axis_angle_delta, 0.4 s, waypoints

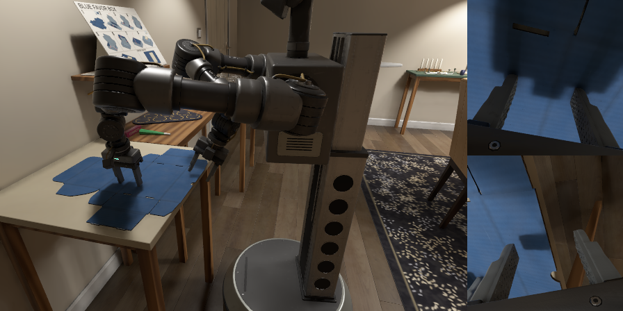R 354 40 776, 45 6 -89, -89 15 -44, 62. L 576 114 777, -3 -17 -99, 99 -17 0, 59. Base. Camera 172 867 1242, 7 -90 -43, -100 -8 1

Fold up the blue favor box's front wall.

right position: 0.0 0.1 0.0; rotation: -0.75 -0.66 0.06 0.1
left position: -1.8 0.4 -0.6; rotation: -0.92 0.38 0.07 0.1; gripper: 6.0
base: 0.0 0.0 0.0
